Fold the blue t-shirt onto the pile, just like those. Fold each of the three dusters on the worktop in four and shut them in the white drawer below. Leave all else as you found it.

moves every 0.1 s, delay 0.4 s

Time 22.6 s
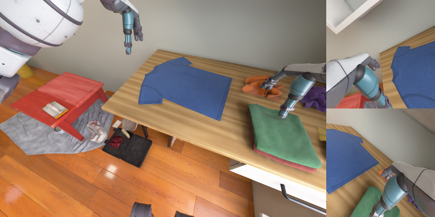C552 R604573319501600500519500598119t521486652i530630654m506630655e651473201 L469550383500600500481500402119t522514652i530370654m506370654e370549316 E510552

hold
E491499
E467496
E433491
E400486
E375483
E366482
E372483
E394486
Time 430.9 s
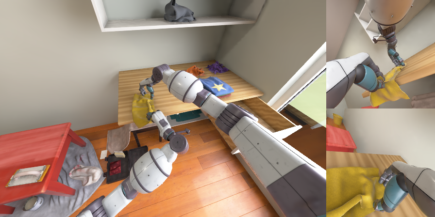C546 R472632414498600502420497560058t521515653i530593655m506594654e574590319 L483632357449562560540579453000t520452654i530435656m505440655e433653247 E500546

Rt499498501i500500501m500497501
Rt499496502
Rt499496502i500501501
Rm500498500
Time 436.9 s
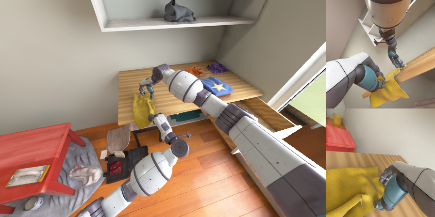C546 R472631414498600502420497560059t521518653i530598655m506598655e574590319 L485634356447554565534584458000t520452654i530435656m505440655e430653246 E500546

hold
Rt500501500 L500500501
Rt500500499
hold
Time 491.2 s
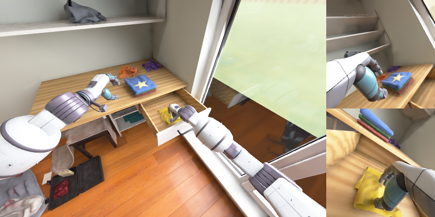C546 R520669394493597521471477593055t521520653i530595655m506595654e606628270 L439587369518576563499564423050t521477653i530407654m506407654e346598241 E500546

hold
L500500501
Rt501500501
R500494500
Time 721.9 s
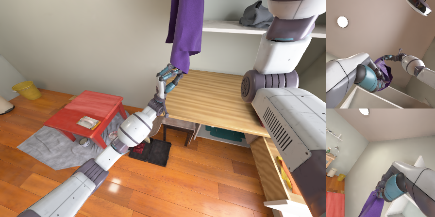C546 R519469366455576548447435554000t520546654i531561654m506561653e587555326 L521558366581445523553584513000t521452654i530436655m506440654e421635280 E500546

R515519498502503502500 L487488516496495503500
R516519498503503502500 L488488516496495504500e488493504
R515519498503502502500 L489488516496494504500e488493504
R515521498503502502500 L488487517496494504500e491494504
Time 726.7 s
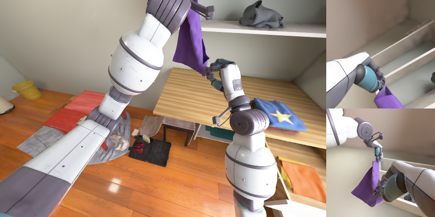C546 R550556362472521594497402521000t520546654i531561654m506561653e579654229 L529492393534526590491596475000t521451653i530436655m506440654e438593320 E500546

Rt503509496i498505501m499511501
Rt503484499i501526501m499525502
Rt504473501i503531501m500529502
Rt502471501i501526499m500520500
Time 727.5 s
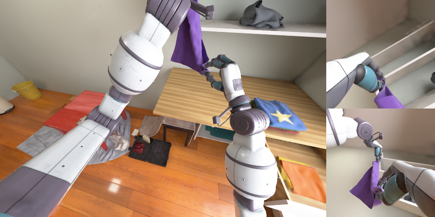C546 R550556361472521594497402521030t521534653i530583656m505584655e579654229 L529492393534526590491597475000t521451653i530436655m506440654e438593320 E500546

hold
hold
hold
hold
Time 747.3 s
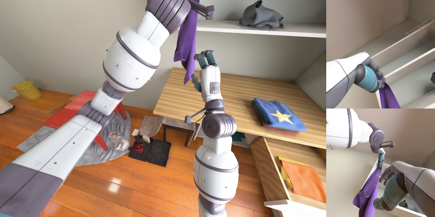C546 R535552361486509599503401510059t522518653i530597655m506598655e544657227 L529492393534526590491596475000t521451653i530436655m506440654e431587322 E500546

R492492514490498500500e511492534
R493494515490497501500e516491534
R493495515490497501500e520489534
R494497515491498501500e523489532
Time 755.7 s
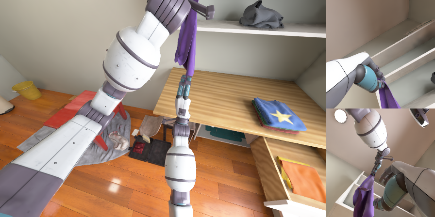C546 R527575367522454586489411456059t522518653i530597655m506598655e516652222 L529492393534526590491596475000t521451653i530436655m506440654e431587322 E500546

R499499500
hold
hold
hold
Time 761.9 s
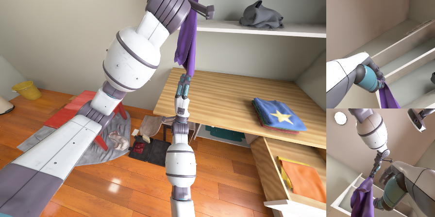C546 R527573368523450584487413452055t522520653i530596655m506596655e520653226 L529492393534526590491596475000t521451653i530436655m506440654e431587322 E500546

R494491513499499500500t501509498i500493499m500496499e516501516
R496491513499499500500t500499500i500501500m500500501e517500516
R497490513499499500500m500501501e518500516
R499491512499499500500e518500516
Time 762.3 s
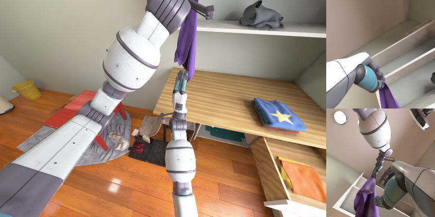C546 R524570372522451584488413453045t522526653i530591654m506592654e524653231 L529492393534526590491596475000t521451653i530436655m506440654e431587322 E500546

R501491512499499500500e519500517
R502492513e519499517
R503492514e519497519
R503493513e519497518
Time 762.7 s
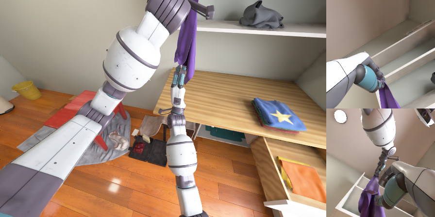C546 R522566377521452585489412454043t522527653i530590654m506591655e531654237 L529492393534526590491596475000t521451653i530436655m506440654e431587322 E500546

R503492512e519496518
R503494512e516496516
R503494512e512496515
R503495511e510496513
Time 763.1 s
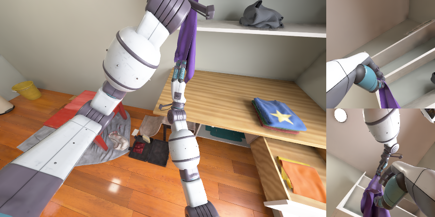C546 R522562383521453586489412454045t521525653i530591654m506591655e539653245 L529492393534526590491596475000t521451653i530436655m506440654e431587322 E500546

R502495509e509496511
R501498505e505498506
Re502500502
hold
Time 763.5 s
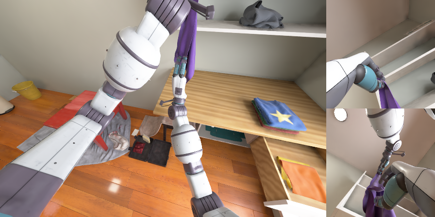C546 R524560388521453586489412454045t521525653i530591654m506591655e546651251 L529492393534526590491596475000t521451653i530436655m506440654e431587322 E500546

hold
hold
hold
hold
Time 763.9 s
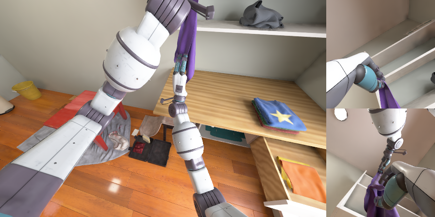C546 R525559390521453586489412454045t521525653i530591654m506591655e548650254 L529492393534526590491596475000t521451653i530436655m506440654e431587322 E500546

hold
Rt500502500i500499500m500497499
Rt500505500i500496500m500494499
Rm500495500
Rt500504500i500496500m500496500
Rt500503500i500496500m500496500
Rt500503500i500496500m500495500
Rt500503500i500496500m500495500
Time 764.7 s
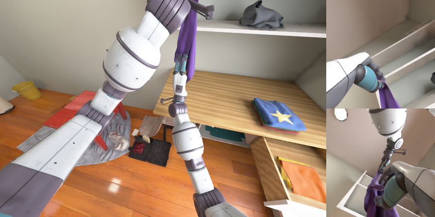C546 R525559390521453586489412454039t521528653i530589654m506587654e548650254 L529492393534526590491596475000t521451653i530436655m506440654e431587322 E500546

Rt500504500i500496500m500495500
Rt500504500i500496500m500495500
Rt500504500i500496500m500495500
Rt500504500i500496500m500495500
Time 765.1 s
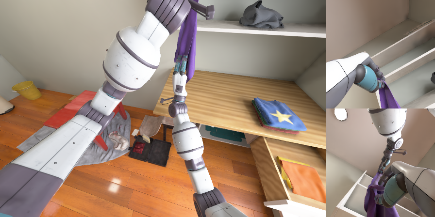C546 R525559390521453586489412454030t522532653i530584654m506581654e548650254 L529492393534526590491596475000t521451653i530436655m506440654e431587322 E500546

Rt500504500i500495500m500495500
Rt500504500i500495500m500495500
Rt500504500i500495500m500495500
Rt499504500i500495500m500495500
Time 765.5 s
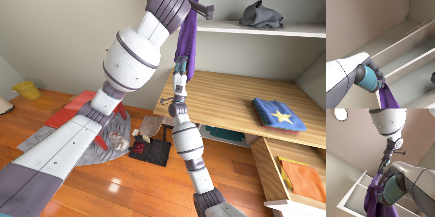C546 R525559390521453586489412454020t522537653i530579654m506575654e548650254 L529492393534526590491596475000t521451653i530436655m506440654e431587322 E500546

Rt499504500i500495500m500495500
Rt500504500i500495500m500495500
Rt500504500i500495500m500495500
Rt500505500i500494500m500496500
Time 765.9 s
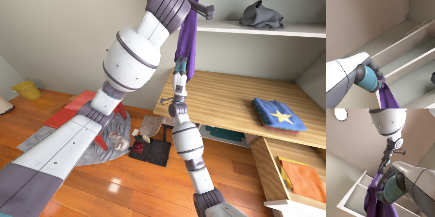C546 R525559390521453586489412454008t522542653i530573655m506568655e548650254 L529492393534526590491596475000t521451653i530436655m506440654e431587322 E500546

Rt500505500i500494500
Rt500506500i500494499
Rt500504499i500496499
Rt501515495i499489496m501493497
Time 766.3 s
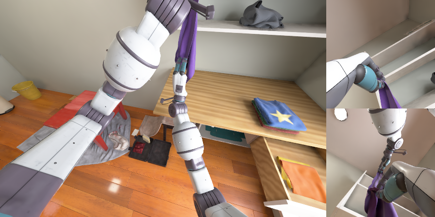C546 R525559390521453586489412454000t521546653i530567655m506563655e548650254 L529492393534526590491596475000t521451653i530436655m506440654e431587322 E500546

Rt503526490i499482493m501490495
Rt504533486i499477490m501488493
hold
R500500501
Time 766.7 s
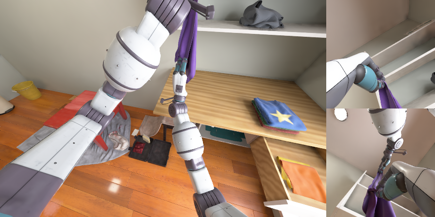C546 R525558390521453586489412454000t521546654i530564655m505563656e548650254 L529492393534526590491596475000t521451653i530436655m506440654e431587322 E500546

hold
hold
hold
hold
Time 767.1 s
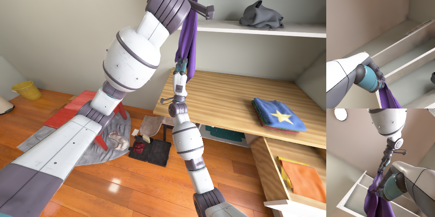C546 R525558390521453586489412454000t521549654i529562655m505561655e548650254 L529492393534526590491596475000t521451653i530436655m506440654e431587322 E500546

R500500500
hold
hold
hold
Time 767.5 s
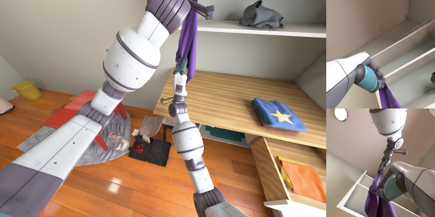C546 R525558390521453586489412454000t521548654i529562655m505561654e548650255 L529492393534526590491596475000t521451653i530436655m506440654e431587322 E500546

hold
R500500501500500501500
hold
hold
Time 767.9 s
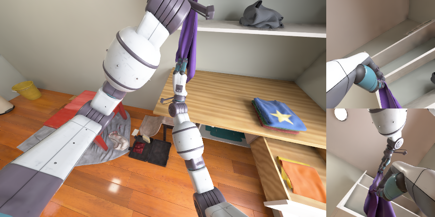C546 R525558391521453586489412454000t521548654i529562655m505561654e548650255 L529492393534526590491596475000t521451653i530436655m506440654e431587322 E500546

hold
hold
hold
R499500500
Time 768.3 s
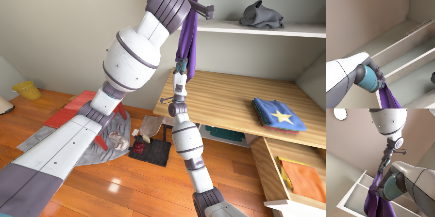C546 R525558391521453586490412454000t521548654i529562655m505561654e548650255 L529492393534526590491596475000t521451653i530436655m506440654e431587322 E500546

hold
hold
hold
R502500493498499500500 L505502506499501501500e492489504
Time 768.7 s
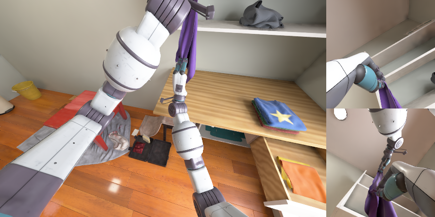C546 R525558391521453586490412454000t521548654i529562655m505561654e548650255 L529492393534526590491596475000t521451653i530436655m506440654e431587322 E500546

R504500487497498500500 L510505512497502502500e485478507
R506501484496498500500 L511507515496503503500e488480506
R506500485496498500500 L512508513496504503500e495487504
R507500487496498501500 L512510513496504503500e498491503
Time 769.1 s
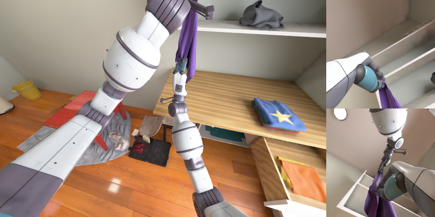C546 R524558391521453586490412454000t521548654i529562655m505561654e547650255 L530492394534526590491596475000t521451653i530436655m506440654e431587322 E500546

R508500488496498501500 L513510512496504503500
R509499488495498500500 L512510512496505503500
R509499488495498500500 L513511511495505504500
R509498488495497501500 L513511511495505504500
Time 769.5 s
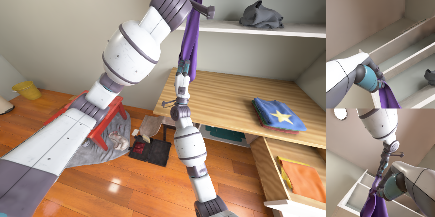C546 R526559385518459589491409460000t521549654i529562655m505560654e549653248 L535496399537532587486595471000t521451653i530436655m506440654e427580324 E500546

R510499489495497501500 L514512510495505504500
R511498490495497500500 L513513510495505503500
R511498490494497500500 L514513510495505504500
R511498490494497501500 L514515510495505504500
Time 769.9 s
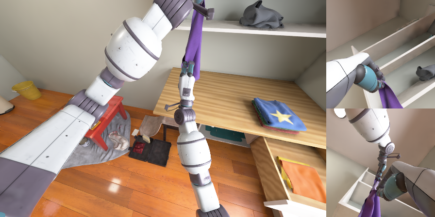C546 R530559380516465592493406466000t521549653i529562655m505560654e549655241 L540501404540540583479592466000t521451653i530436655m506440654e427577326 E500546

R511498490494498501500 L514514509494505504500
R511498490494498500500 L514514509494505504500e499485504
R512497491494497500500 L515514508494506504500
R513497492494497501500 L514515509494506504500
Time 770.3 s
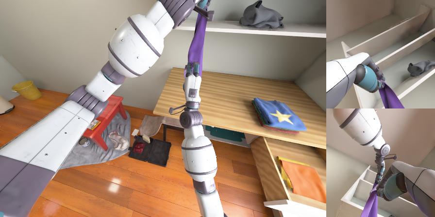C546 R534558376512473596495404474000t521549653i529562655m505560654e550656235 L546507408543548577471588461000t521451653i530436655m506440654e427573327 E500546

R513497492494497501500 L514515508494505504500
R512497492494497500500 L514516508495505504500
R513497492494497500500 L515516507495506504500
R513497493494497501500 L515516507494506505500
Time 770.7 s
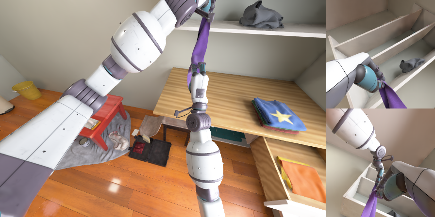C546 R538558372508482598496402482000t521549653i529562655m505560654e549657230 L552513412545556569463582457000t521451653i530436655m506440654e428568329 E500546

R513497494493497501500 L514515507494506505500
R512497494493497500500 L514515507494505504500
R513496494494497500500 L513516507494505504500e506486503
R513497494494497501500e501500502 L514516506494505504500e507485503
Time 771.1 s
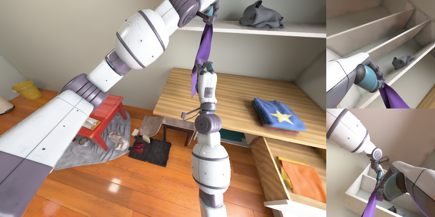C546 R544557369504490599497401490000t521549653i529562655m505560654e548657227 L558520415546564561455576454000t521451653i530436655m506440654e429563330 E500546

R513496495494497501500e503500503 L514515505495506504500
R513497495494497501500e506500504 L514516505495506504500
R513496495494498500500e508500505 L513515505494505504500
R513497496494498500500e508500506 L513516505494505504500
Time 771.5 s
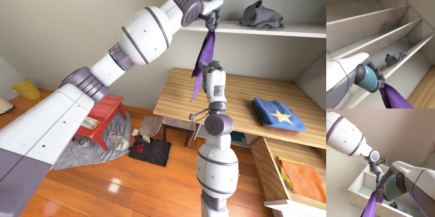C546 R549556366499499600498400499000t521549653i529562655m505560654e546657226 L564527417546572552447569451000t521451653i530436655m506440654e432557331 E500546

R513496496494497500500 L514515504495505504500
R512497497494497501500 L513515504495505504500
R512497497494498501500e514499507 L512515504495505504500
R511496497494498500500 L511514504495504504500
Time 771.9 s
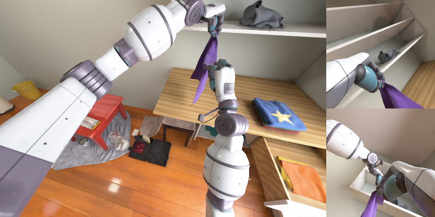C546 R554555364495508600499400508000t521549653i529562655m505560654e549657228 L570534419545579542439562450000t521451653i530436655m506439654e436552333 E500546

R512496497495497500500e523498506 L511514504495504504500
R511497497495497501500e524498506 L512514502496504503500
R511497498495498500500e526497505 L511513503496504503500
R510496498495498500500e526497506 L510513502496504503500
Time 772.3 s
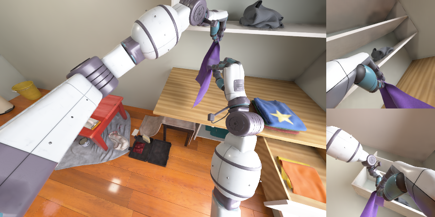C546 R559554363492517598499401516000t521549653i529562655m505560654e553657231 L575541420543584534432555451000t521451653i530436655m506439654e443550333 E500546

R509496498496498500500e527496505 L509511502496504503500
R509498499496498500500e527496504 L509512502496503503500
R509498499496498500500e525495503 L508510502497503503500
R506498500e517496502 L505506501
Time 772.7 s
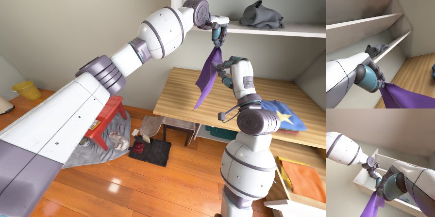C546 R563553362488523596499403523000t521549653i529562655m505560654e563656233 L579547421541588526427548451000t521451653i530436655m506439654e450549333 E500546

Re507498501 L501503500499500501500
hold
L499499500
hold
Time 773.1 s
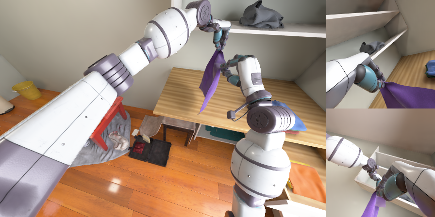C546 R567552361485529595498404529000t521549653i529562655m505560654e574654235 L583551422538590520423543453000t521451653i530436655m506439654e457547333 E500546

hold
hold
hold
hold
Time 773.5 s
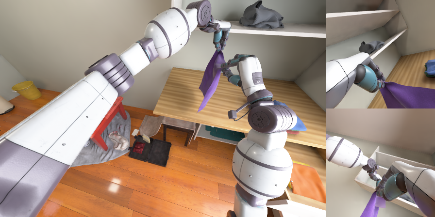C546 R567552361485529595498404529000t521549653i529562655m505560654e576653235 L583551422538591519423542452000t521451653i530436655m506439654e458547333 E500546

hold
hold
hold
hold
